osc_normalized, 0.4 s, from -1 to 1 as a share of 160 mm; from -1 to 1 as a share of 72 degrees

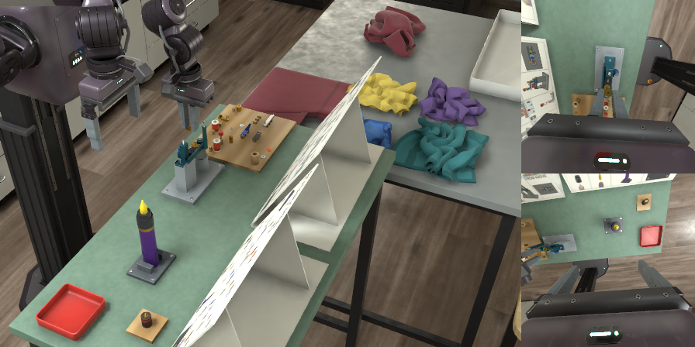R 441 -291 327, 0 0 -100, 0 -100 0, 110. L 438 -36 173, -1 1 -100, -100 -2 1, 14. Base. Camera 1134 -1083 1047, -34 69 -63, 90 44 0

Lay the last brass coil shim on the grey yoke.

[0.002, 0.006, 0.001, 0.000, 0.000, 0.000, -1.00, -0.003, -0.026, -0.242, -0.002, -0.002, -0.006, 0.81, 0.000, 0.000, 0.000]
